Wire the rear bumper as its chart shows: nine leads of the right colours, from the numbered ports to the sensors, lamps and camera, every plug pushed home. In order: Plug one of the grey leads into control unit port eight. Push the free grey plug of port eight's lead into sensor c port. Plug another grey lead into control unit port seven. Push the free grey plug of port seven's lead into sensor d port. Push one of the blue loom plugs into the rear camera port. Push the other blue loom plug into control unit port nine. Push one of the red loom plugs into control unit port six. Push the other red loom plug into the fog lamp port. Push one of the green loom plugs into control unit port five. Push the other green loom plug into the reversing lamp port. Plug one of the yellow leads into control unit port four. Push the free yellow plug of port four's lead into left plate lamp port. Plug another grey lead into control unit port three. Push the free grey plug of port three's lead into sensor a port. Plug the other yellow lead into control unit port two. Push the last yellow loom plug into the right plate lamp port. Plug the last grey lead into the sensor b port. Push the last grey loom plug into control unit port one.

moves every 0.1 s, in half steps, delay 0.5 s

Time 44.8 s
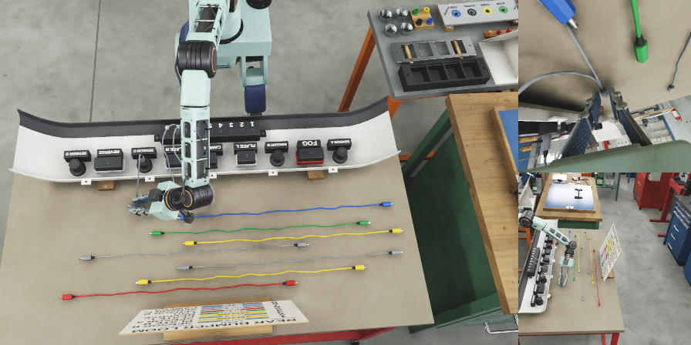C566 R425846374431571515479500402017e472751437

hold
R504492497
R507480497
R513458495
R520436496
R520410496499504494500
R514394497498506488500
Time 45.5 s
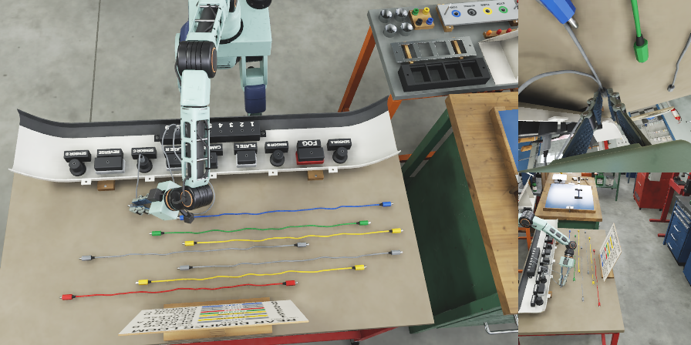C566 R425846374431571515479501402014e473751437

R500378502495510483500
R486380511493514475500
R460408526488520461500
R434440539485526452500
R414470551480528447500
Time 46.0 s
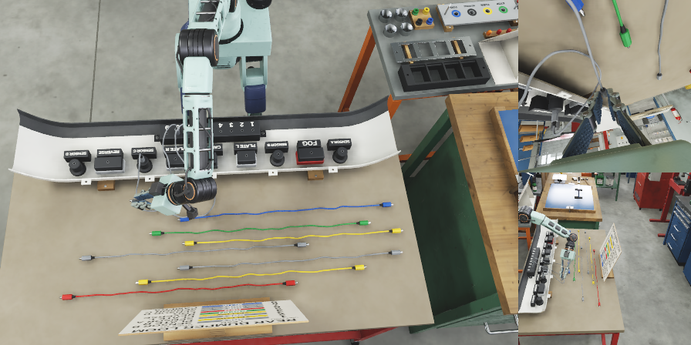C566 R429829372433573515478500403014e474743440

R409492556475528446500e384470575
R411500556474528448500e388482583
R413500554470528451500
R415500553468528453500
R415502553467528454500
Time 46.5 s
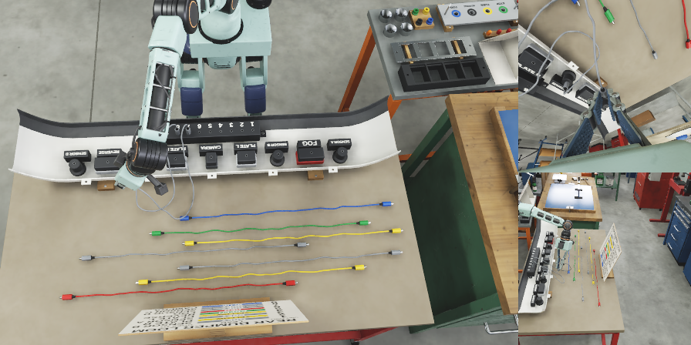C566 R417805380469594514459500409014e455725456

R416502551463526456500
R418500551461526459500
R420502550460528461500
R425512545461528465500
R447542533464524470500
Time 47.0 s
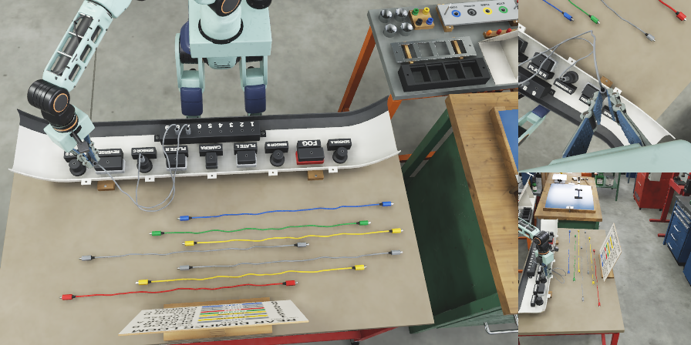C566 R394805395515598488436500423014e427723478

R472570516471516479500
R491580504484510489500
R498568500
R502550500
R502532500
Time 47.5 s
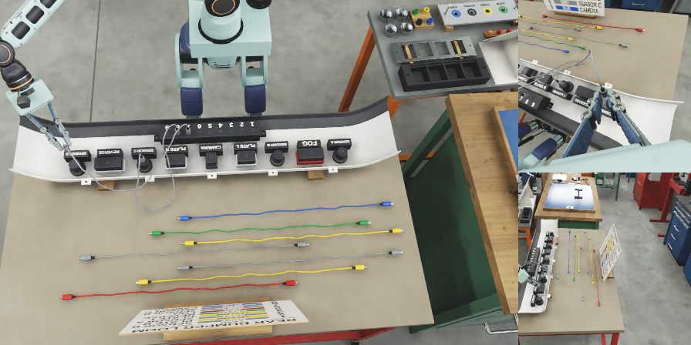C566 R374808407538576448420500440014e408733502

R502516502
R500504502
hold
hold
hold
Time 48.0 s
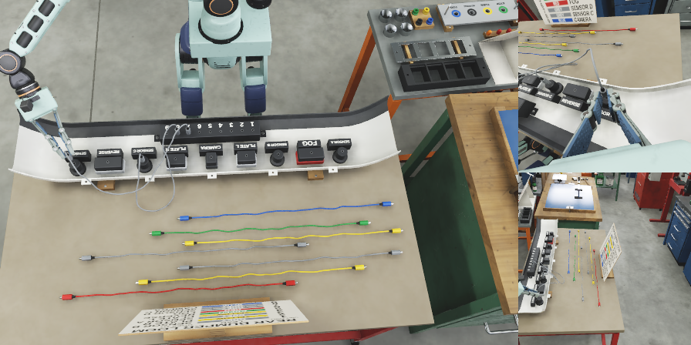C566 R373825407540570441417500444014e402742506

R502500498
R503504495
R503508495
R502510498
R500510500
R500512500
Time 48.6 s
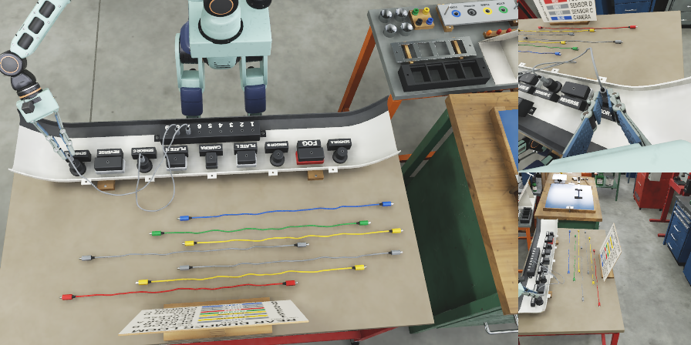C566 R373825408540571441417500444014e402742506

R500512500
R500512500
R500512500
R500514500
R500518500
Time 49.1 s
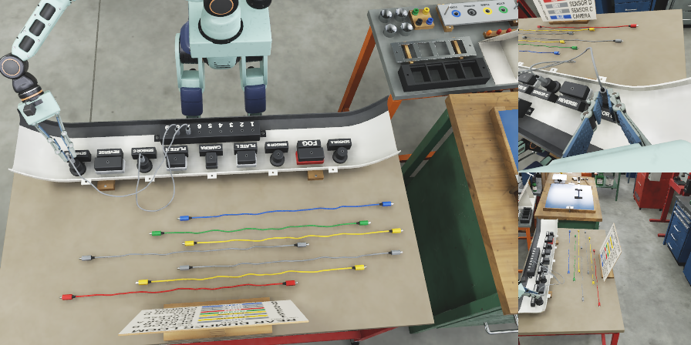C566 R373827407540571441417500444014e402743505

R500520500
R500524500
R500526500
R500524500
hold
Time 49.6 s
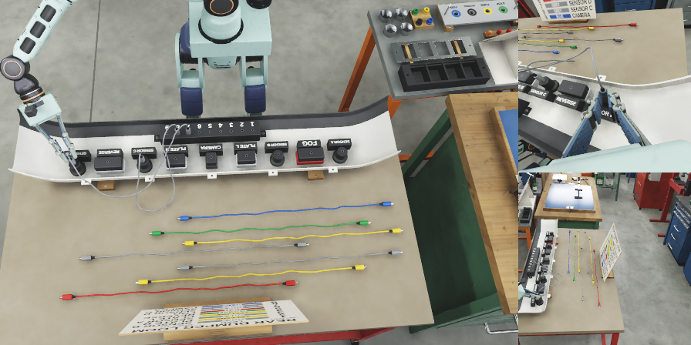C566 R373829407540570441417500444014e401745505

hold
hold
R500524500
R500526500
R500528500
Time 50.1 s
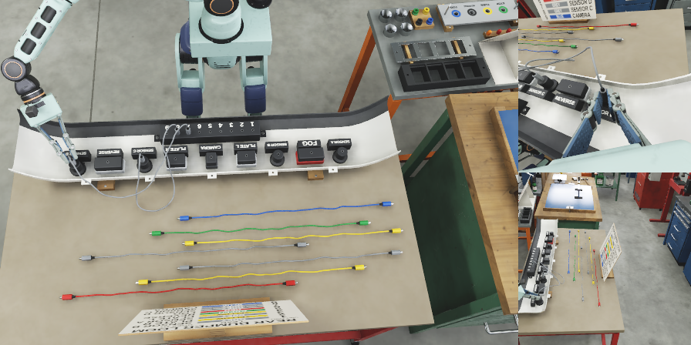C566 R373830407540569440417499444014e400746506

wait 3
R500514500
R500502500
R500498500
R500498500502500502510
R500498500502500500508
hold
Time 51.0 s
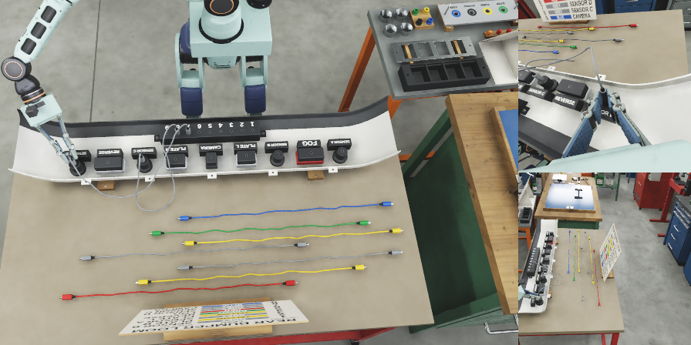C566 R373830407540569440417499444014e400746506

R500500500500500500500
hold
R500500500
hold
hold
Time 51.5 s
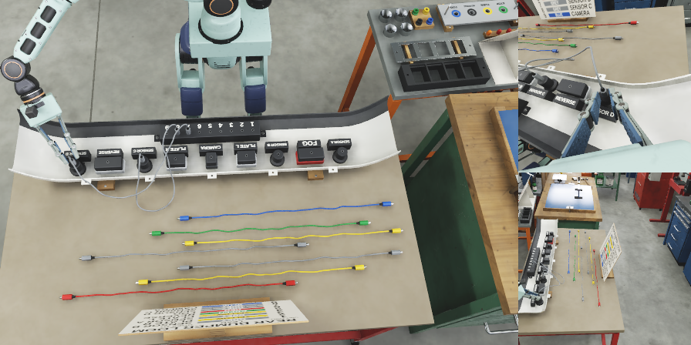C566 R373830407540571441417500444022e401744505

hold
R495494507
R491484514
R483466526500502502500
R478450533505506503500
R489432527514520508500
R512426510525534512500
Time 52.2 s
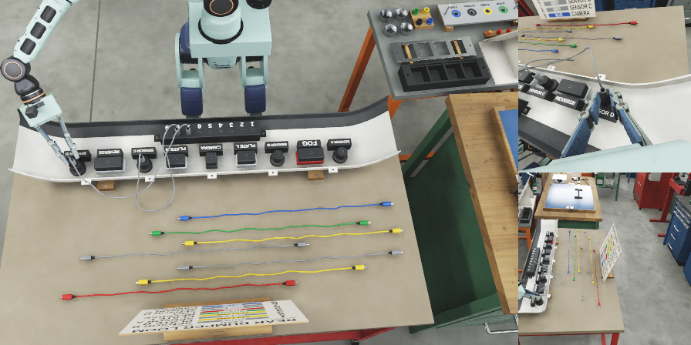C566 R373830407540571441417500444022e401744505

R562444494529538513500
R607470483526536509503
R625490482524532506503
R627498482521528504500
R629500481521524504500
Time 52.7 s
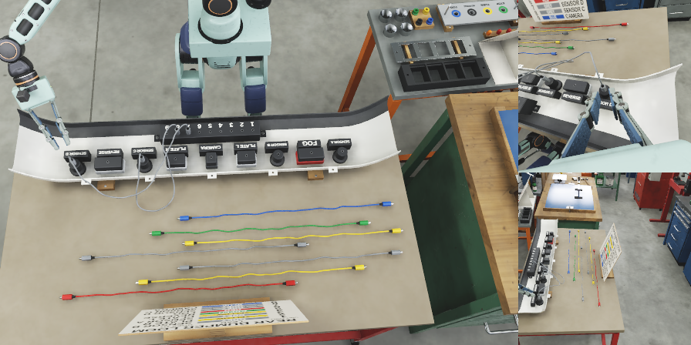C566 R371815414527578444410500457022e410727509

R631500481521524502500
R631500481520524500500
R627502482520524500500
R631502481520526498503
R635500482520526496500
